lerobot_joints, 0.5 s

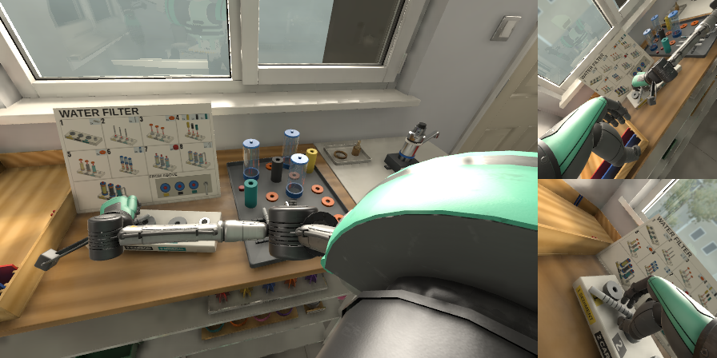R joints 47 20 -61 86 -9 -77 66, 606 -90 52, 30 -21 -93, 93 -17 33, 21, tips 15 29 124, 24 65 125, 7 65 125, -10 40 66, -22 39 60. L joints -51 124 57 105 118 -47 -16, 496 154 261, -1 0 -100, -58 81 0, 50, tips 15 -14 124, 21 -79 125, 4 -79 125, -12 -80 122, -27 -82 109. Torso joints 296. Base. Head -45 37. Camera 93 -62 542, 52 -57 -64, -71 -70 5
{"right_j1.pos": 46.8, "right_j2.pos": 19.7, "right_j3.pos": -60.7, "right_j4.pos": 86.3, "right_j5.pos": -9.5, "right_j6.pos": -77.3, "right_j7.pos": 66.4, "right_grip.pos": 22, "right_thumb_x.pos": 14.8, "right_thumb_y.pos": 28.8, "right_thumb_z.pos": 124.0, "right_index_x.pos": 23.8, "right_index_y.pos": 65.1, "right_index_z.pos": 125.1, "right_middle_x.pos": 6.5, "right_middle_y.pos": 64.5, "right_middle_z.pos": 125.0, "right_ring_x.pos": -9.6, "right_ring_y.pos": 39.7, "right_ring_z.pos": 66.1, "right_little_x.pos": -21.7, "right_little_y.pos": 38.8, "right_little_z.pos": 59.5, "left_j1.pos": -51.1, "left_j2.pos": 123.8, "left_j3.pos": 57.5, "left_j4.pos": 105.5, "left_j5.pos": 117.5, "left_j6.pos": -47.1, "left_j7.pos": -16.1, "left_grip.pos": 52, "left_thumb_x.pos": 15.0, "left_thumb_y.pos": -14.4, "left_thumb_z.pos": 124.3, "left_index_x.pos": 21.0, "left_index_y.pos": -79.2, "left_index_z.pos": 125.2, "left_middle_x.pos": 4.0, "left_middle_y.pos": -79.3, "left_middle_z.pos": 125.4, "left_ring_x.pos": -12.4, "left_ring_y.pos": -80.3, "left_ring_z.pos": 121.6, "left_little_x.pos": -27.2, "left_little_y.pos": -81.7, "left_little_z.pos": 109.4, "t1.pos": 296.5, "forward.pos": 0.0, "left.pos": 0.0, "turn_left.pos": 0.0, "pan.pos": -45.4, "tilt.pos": 36.8}

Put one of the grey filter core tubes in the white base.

{"right_j1.pos": 46.7, "right_j2.pos": 19.7, "right_j3.pos": -60.6, "right_j4.pos": 86.5, "right_j5.pos": -9.6, "right_j6.pos": -77.6, "right_j7.pos": 66.6, "right_grip.pos": 11, "right_thumb_x.pos": 14.8, "right_thumb_y.pos": 34.4, "right_thumb_z.pos": 124.0, "right_index_x.pos": 23.8, "right_index_y.pos": 59.3, "right_index_z.pos": 125.1, "right_middle_x.pos": 6.5, "right_middle_y.pos": 57.7, "right_middle_z.pos": 125.0, "right_ring_x.pos": -9.6, "right_ring_y.pos": 39.7, "right_ring_z.pos": 66.2, "right_little_x.pos": -21.5, "right_little_y.pos": 38.8, "right_little_z.pos": 59.5, "left_j1.pos": -51.1, "left_j2.pos": 123.8, "left_j3.pos": 57.5, "left_j4.pos": 105.5, "left_j5.pos": 117.5, "left_j6.pos": -47.1, "left_j7.pos": -16.1, "left_grip.pos": 52, "left_thumb_x.pos": 15.2, "left_thumb_y.pos": -14.1, "left_thumb_z.pos": 124.3, "left_index_x.pos": 21.0, "left_index_y.pos": -79.1, "left_index_z.pos": 125.2, "left_middle_x.pos": 4.1, "left_middle_y.pos": -79.8, "left_middle_z.pos": 125.1, "left_ring_x.pos": -12.5, "left_ring_y.pos": -80.3, "left_ring_z.pos": 121.6, "left_little_x.pos": -27.5, "left_little_y.pos": -82.2, "left_little_z.pos": 109.2, "t1.pos": 296.5, "forward.pos": -0.1, "left.pos": -0.1, "turn_left.pos": 0.0, "pan.pos": -45.4, "tilt.pos": 36.8}
